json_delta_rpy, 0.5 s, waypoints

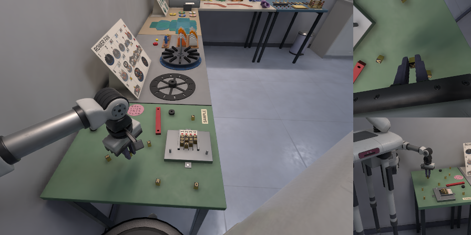R 578 -56 86, -1 1 -100, -46 89 1, 13. Base. Camera 239 -41 574, 60 -35 -72, -51 -86 0

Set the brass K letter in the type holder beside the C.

{"arm": {"position": {"x": -42.8, "y": -130.1, "z": -0.5}, "rotation": {"roll": -0.7, "pitch": 0.0, "yaw": -41.4}, "grip": 0.09}, "base": {"forward": -0.1, "left": -0.1, "turn_left": 0.0}}
